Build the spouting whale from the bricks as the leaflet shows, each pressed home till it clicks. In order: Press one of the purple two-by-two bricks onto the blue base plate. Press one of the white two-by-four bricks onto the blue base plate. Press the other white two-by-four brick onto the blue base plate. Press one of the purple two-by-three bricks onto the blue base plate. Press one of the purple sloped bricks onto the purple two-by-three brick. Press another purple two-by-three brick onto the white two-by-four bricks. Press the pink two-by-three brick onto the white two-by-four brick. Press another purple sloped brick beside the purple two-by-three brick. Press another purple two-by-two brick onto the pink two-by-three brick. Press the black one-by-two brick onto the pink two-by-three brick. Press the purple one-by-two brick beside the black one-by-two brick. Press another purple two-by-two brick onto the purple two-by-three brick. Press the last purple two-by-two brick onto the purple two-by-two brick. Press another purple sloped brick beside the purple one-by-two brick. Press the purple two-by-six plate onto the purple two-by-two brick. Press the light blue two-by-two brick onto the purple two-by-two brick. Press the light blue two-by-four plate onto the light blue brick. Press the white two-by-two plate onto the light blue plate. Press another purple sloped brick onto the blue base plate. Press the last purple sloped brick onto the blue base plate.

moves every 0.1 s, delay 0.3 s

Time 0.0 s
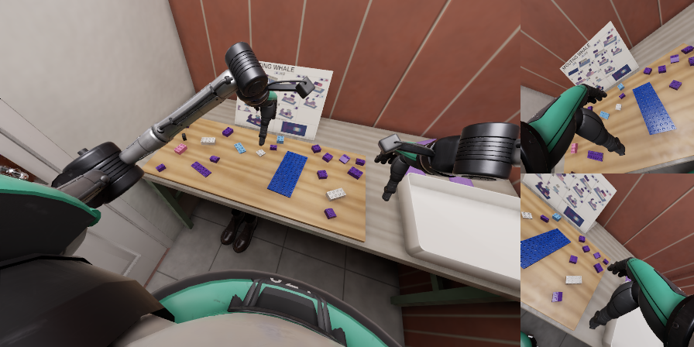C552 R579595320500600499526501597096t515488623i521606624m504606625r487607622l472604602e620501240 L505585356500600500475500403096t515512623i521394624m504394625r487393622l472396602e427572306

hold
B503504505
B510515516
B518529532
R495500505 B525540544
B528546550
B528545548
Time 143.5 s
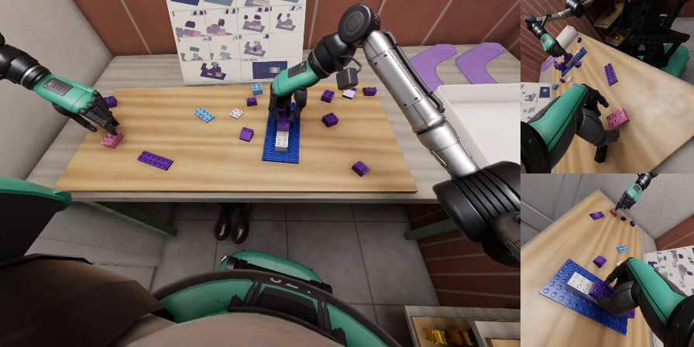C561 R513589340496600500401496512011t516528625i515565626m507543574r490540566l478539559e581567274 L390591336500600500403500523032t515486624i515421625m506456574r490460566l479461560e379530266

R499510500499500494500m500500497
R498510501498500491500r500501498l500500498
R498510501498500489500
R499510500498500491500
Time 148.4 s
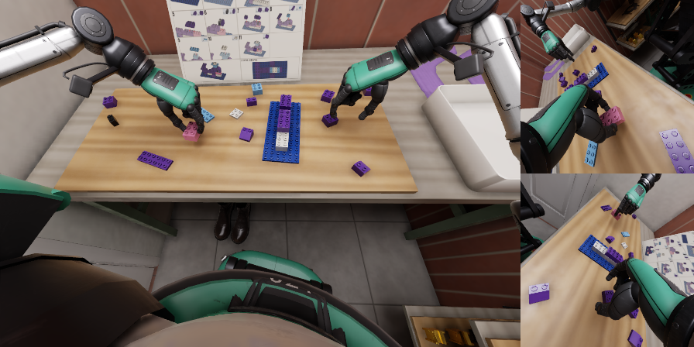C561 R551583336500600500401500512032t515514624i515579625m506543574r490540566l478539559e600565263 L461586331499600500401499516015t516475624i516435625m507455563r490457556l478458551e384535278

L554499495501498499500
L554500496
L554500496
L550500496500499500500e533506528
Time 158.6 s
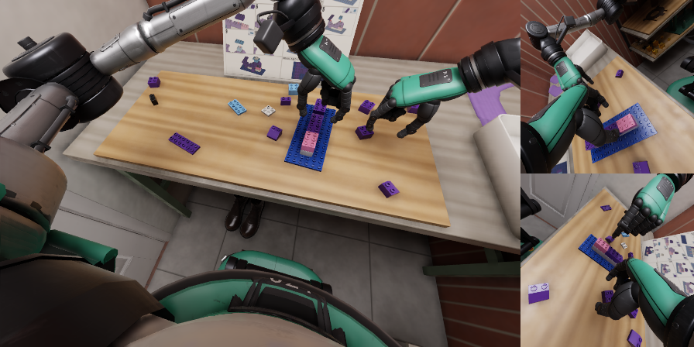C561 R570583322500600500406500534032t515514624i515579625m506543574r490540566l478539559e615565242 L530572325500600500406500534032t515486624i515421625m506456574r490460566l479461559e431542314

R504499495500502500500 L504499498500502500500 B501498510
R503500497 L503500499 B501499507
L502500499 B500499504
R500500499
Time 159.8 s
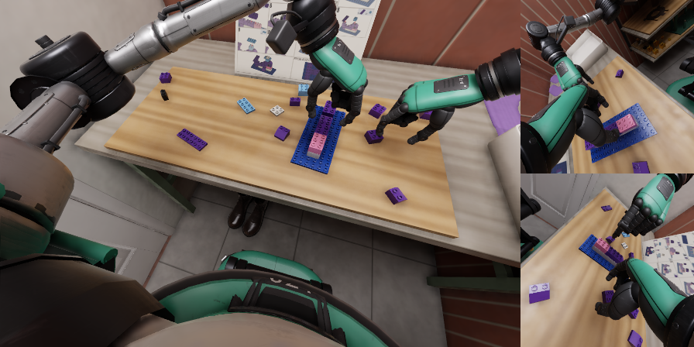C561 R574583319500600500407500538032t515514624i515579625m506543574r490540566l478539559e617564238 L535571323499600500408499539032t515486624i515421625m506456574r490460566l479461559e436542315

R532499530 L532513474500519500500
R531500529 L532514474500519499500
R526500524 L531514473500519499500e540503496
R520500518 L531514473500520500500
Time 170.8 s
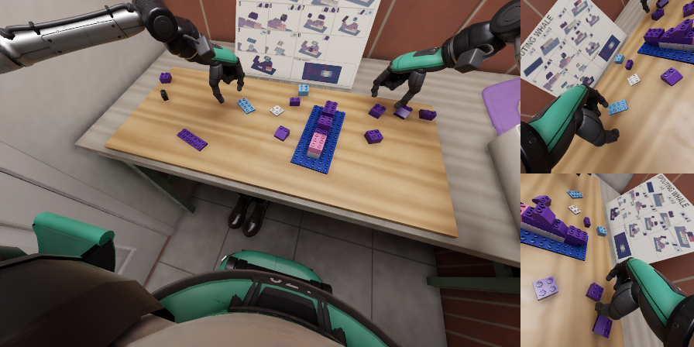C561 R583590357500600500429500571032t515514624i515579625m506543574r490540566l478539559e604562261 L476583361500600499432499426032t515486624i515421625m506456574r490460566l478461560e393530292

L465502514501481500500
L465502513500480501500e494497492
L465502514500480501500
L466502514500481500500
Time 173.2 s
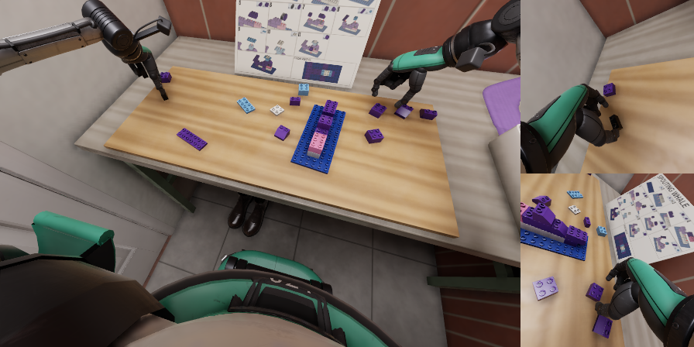C561 R583590357500600500429500571032t515515624i515579625m506543574r490540566l478539559e604561261 L417591384500600500540500409032t515486624i515421625m506456574r490460566l478461560e388531286

R500514500t500504500i500496500
Rt500504500i500496500
Rt500504500i500496500
Rt500504500i500496500
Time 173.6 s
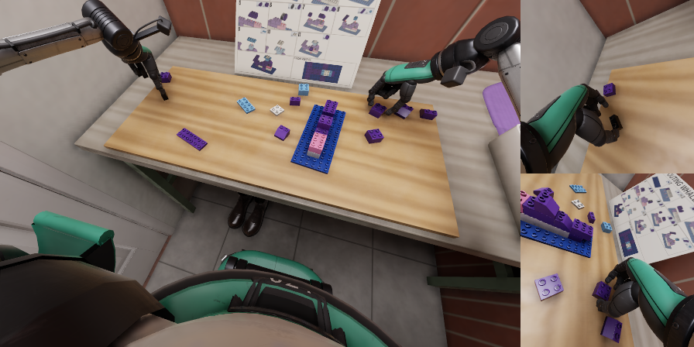C561 R582598356500600500429500571021t515522624i515573625m506543574r490540566l478539559e604565259 L417591384500600500540500408032t515486624i515421625m506456574r490460566l478461560e388531286

Rt500504500i500496500
R499497499t500503499i500497499
R496488497500498500500t501511497i501489497m500500498r500501498l501501499
R491478494500496500500t501519495i502482495m500500497r500500497l501501497
R480472488500494500500t502521494i503480494m500500497e505493498
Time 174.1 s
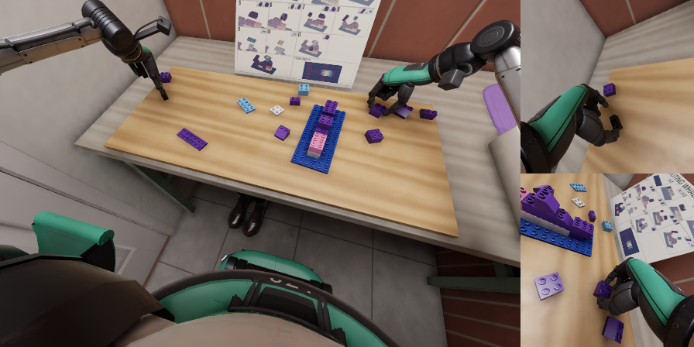C561 R582598356500600500429500571016t515525625i515569626m506543574r490540566l478539559e604565259 L417591384500600500540500408032t515486624i515421625m506456574r490460566l478461560e388531286

R469472481500493500500i503479494m500500497r500500497l500500497
R463475477500492500500t502521494m500500497r500500497 L500500499
R460480476500491500500m500500497r500500497l500500498
R459483476500491501500t502521493m500500497r500500497l501501498
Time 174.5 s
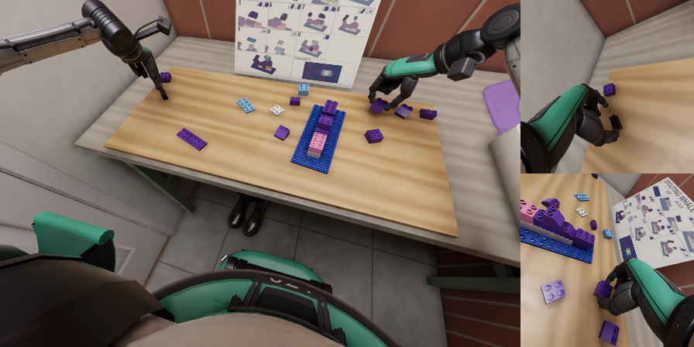C561 R577589352500600500425500566013t515527624i516568625m506543571r491540563l479540556e605563259 L417591384500600500540500408032t515486624i515421625m506456574r490460566l478461560e388531286

R458485475499491501500
R458487474499491500500m500500497r500501497l500501498
R458489474499491500500
R457493474499492501500m500500497r499501498l500501498
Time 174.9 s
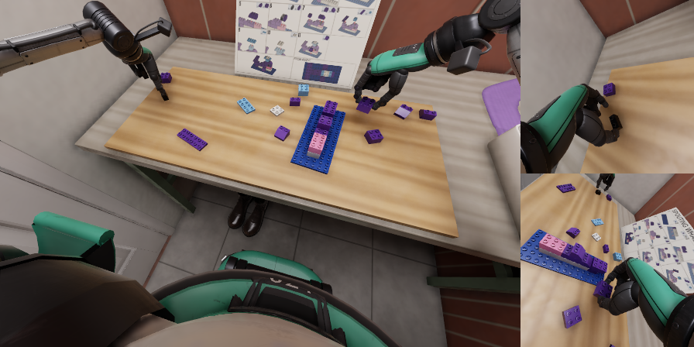C561 R560581342500600501417500556013t515527624i516568625m506543567r491540560l479540554e605564258 L417592384500600500540500408032t515486624i515421625m506456574r490460566l478461560e388531286

R458497475499492501500
R467505479500493500500m500501498r499501499l500501499
R477510486500494500500
R488511492
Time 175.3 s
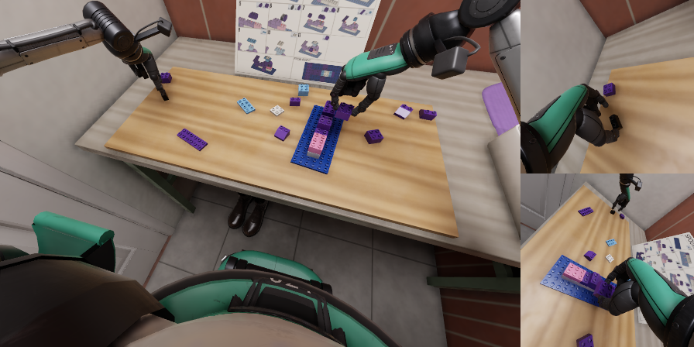C561 R543577331500600500411500546013t515528624i516568625m506543564r490541557l479541551e603567259 L417592384500600500540500408032t515486624i515421625m506456574r490460566l478461560e388531286

R495509497m500501500r500502499
R500506500
R500504500
R500503500
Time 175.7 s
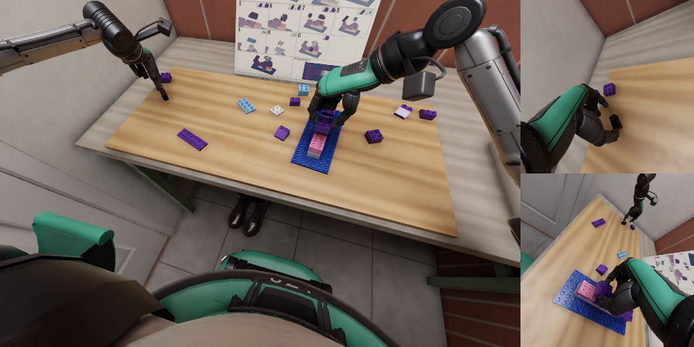C561 R534581326500600500408500540014t515528624i516568625m506544563r490542556l478542551e601569258 L417592384500600500540500408032t515486624i515421625m506456574r490460566l478461560e388531286

hold
hold
R501500500
hold
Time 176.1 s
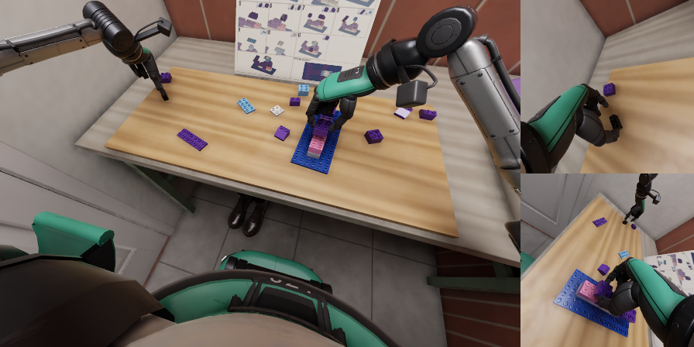C561 R534583326500600500408500540014t515528624i516568625m506545563r490543556l478542551e601570258 L417592384500600500540500408032t515486624i515421625m506456574r490460566l478461560e388531286

R500500500
hold
hold
R503503502501499501500
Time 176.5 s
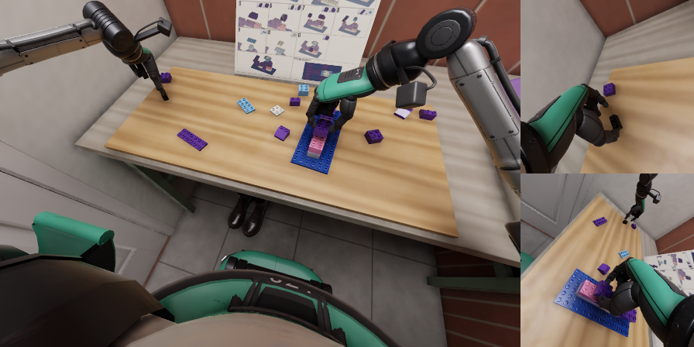C561 R534583326500600500408500540014t515528624i516568625m506545563r490543556l478542551e601570258 L417592384500600500540500408032t515486624i515421625m506456574r490460566l478461560e388531286

R505506504501499502500
R505507504
R502506502
R500505501
R500505500
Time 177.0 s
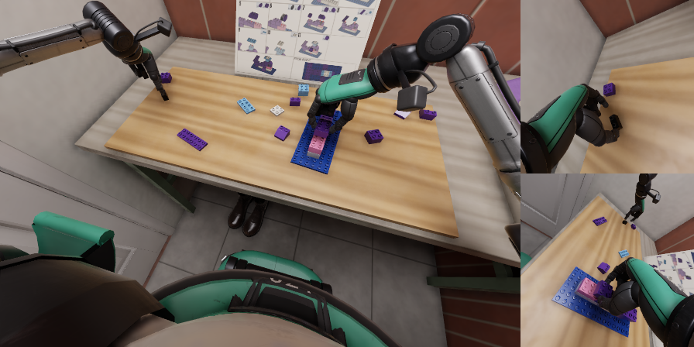C561 R536585327498600500408498539014t515528624i516568625m506545563r490543556l478542551e602570257 L417592384500600500540500408032t515486624i515421625m506456574r490460566l478461560e388531286

R500503500
R500503500
R500504500
hold
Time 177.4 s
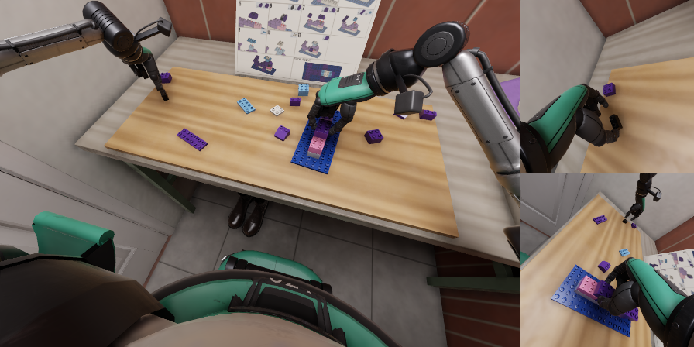C561 R536586328498600501408498539014t515528624i516568625m506545563r490543556l478542551e602571257 L417592384500600500540500408032t515486624i515421625m506456574r490460566l478461560e388531286

hold
R500506500t502522493i503477492
R500509500
R500512500t502523493i503476492
R500512500
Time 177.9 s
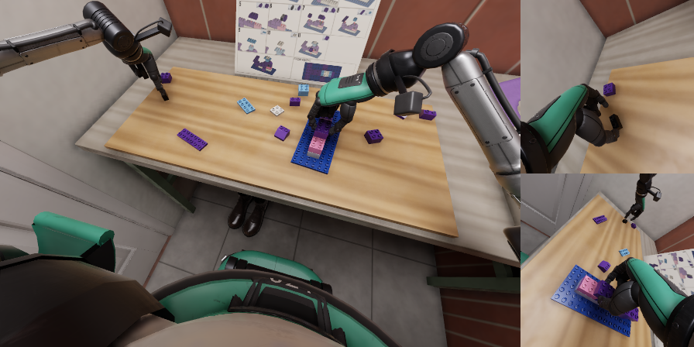C561 R536586328498600501408498539014t515528624i516568625m506545563r490543556l478542551e602571256 L417592384500600500540500408032t515486624i515421625m506456574r490460566l478461560e388531286

R501512500i504477492
hold
R501506500
R501503500
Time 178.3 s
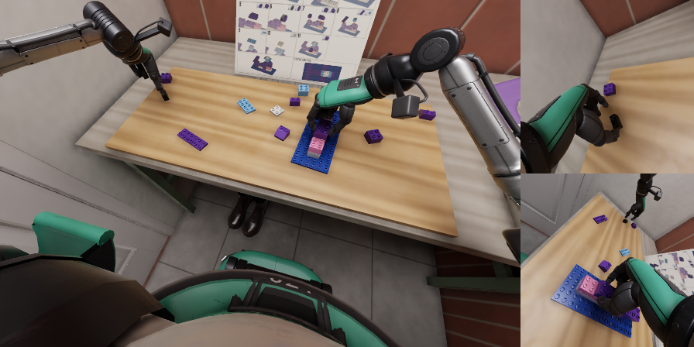C561 R536588328498600502408497539014t515527624i515567625m506545563r490543556l478542551e602572256 L417591384500600500540500408032t515486624i515421625m506456574r490460566l478461560e389531286

R501502500
hold
hold
Rt501512497i502488497 L500503497t500495500i500505500
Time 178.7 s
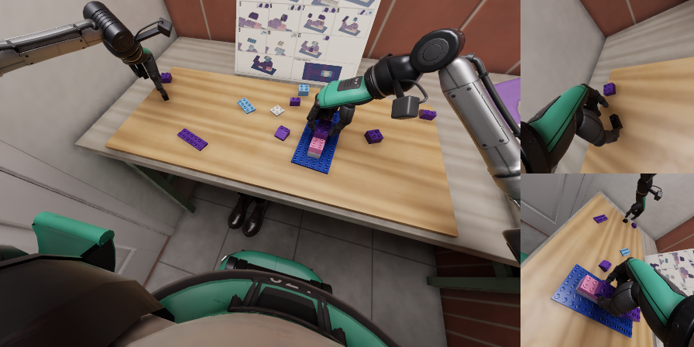C561 R536588328498600501408498539014t515527624i515567625m506545563r490543556l478542551e602572256 L417592384500600500540500408032t515486624i515421625m506456574r490460566l478461560e389531286

R501502500t501500500i500499500 L499508495
R500501500t500499500i500501500 L499513495t500495500i500505500
Rt500498500i500501500 L500515498500499500500t500496500i500505500
R500500500t500498500i500501500 L500510500t500496500i500505500
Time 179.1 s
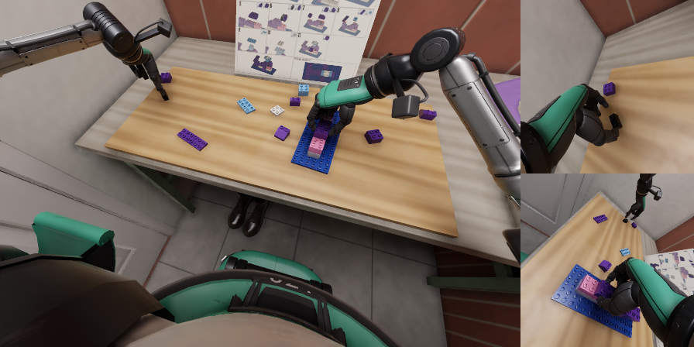C561 R536588328498600501408498539016t516526624i515568625m506545563r490543556l478542551e601572256 L417593383500600500540500408027t515482624i515424625m506456574r490460566l478461560e388531285

R501497500t500498500i500502500 Lt500496500i500505500
R500492499t500491500i500509500m500499504r500498504l500498503 Lt500496500i500505500
R501487499500501500500t500491500i500510500m500498507l500499503 Lt500496500i500506500
R505481499500505500500i500506500m500498508r500498507l501498506 Lt500496500i500506500
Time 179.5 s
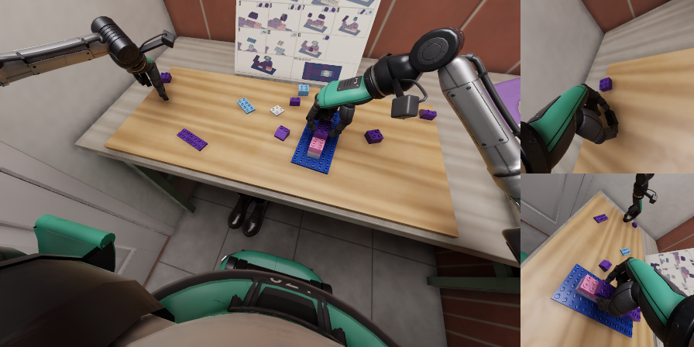C561 R536588328498600501408498539019t516524624i515571625m506545563r490543556l478542551e601571256 L416597382500600500541500409020t515478624i515429626m506456574r490460566l478461560e388532285

R511477500500509500500m500500506r500500504l500499503 L501498500500501500500t500496499i500505499
R519480500500514500500m500500504r500500504l500500503 L504491498500504500500t501488497i502512496m500500498r500500498l501499498
R525487500500517500500l500500502 L509483495500508500500t502479494i503520493m500500497r500500497
R529494500500519500500m500500502r500500502 L518479490500513500500t502478494i503521493m500500497r500500497l501500497
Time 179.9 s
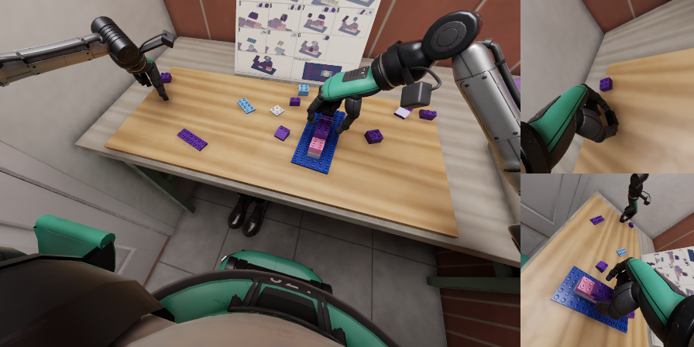C561 R537582328498600501410498543031t515515624i515579625m506543571r490541562l478540556e602570257 L416597382500600500541500409017t515476625i515433626m506456574r490460566l478461560e388532285

R530497500500520500500r500500502 L526480486500517500500t502477493i503521493m500500497r500500497l500500497
R531499501500520500500l501500501 L530485484500519500500m500500497r500500497
R530499501499519500500r500499501 L532490483500520500500m500500497r500500497l500500498
R530500500499519499500 L532492482500520500500m500500497r500500497l501499498
